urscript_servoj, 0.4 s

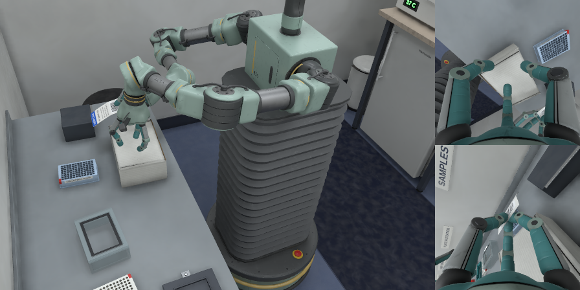R joints 67 41 -89 132 32 -116 -51, 567 -167 1002, 96 -6 -27, -27 2 -96, 0, tips 0 -7 146, 6 4 146, -5 4 146. L joints 103 17 -99 83 126 -99 -89, 576 55 1018, 14 -1 -99, 99 -7 14, 53, tips 0 34 146, 30 -17 146, -30 -17 146. Torso joints 365. Base. Camera 737 1014 1842, -32 -68 -66, -92 39 4
servoj([1.1633, 0.7076, -1.5476, 2.3059, 0.5561, -2.0324, -0.8974]) # right
rq_move(255) # right
set_thumb([0.000, -0.007, 0.146]) # right
set_index([0.006, 0.004, 0.146]) # right
set_middle([-0.005, 0.004, 0.146]) # right
servoj([1.7983, 0.2997, -1.7341, 1.4438, 2.1999, -1.7211, -1.5552]) # left
rq_move(160) # left
set_thumb([0.000, 0.034, 0.146]) # left
set_index([0.030, -0.017, 0.146]) # left
set_middle([-0.030, -0.017, 0.146]) # left
set_torso([0.365])
set_base([0.000, 0.000, 0.0000])

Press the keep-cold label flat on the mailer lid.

servoj([0.9004, 0.3445, -1.3312, 2.3604, 0.8386, -2.6728, -0.7584]) # right
rq_move(236) # right
set_thumb([0.000, 0.010, 0.137]) # right
set_index([-0.014, -0.007, 0.132]) # right
set_middle([0.013, -0.007, 0.132]) # right
servoj([1.7988, 0.3000, -1.7341, 1.4451, 2.1995, -1.7206, -1.5543]) # left
rq_move(161) # left
set_index([0.030, -0.018, 0.146]) # left
set_base([0.000, 0.000, 0.0001])
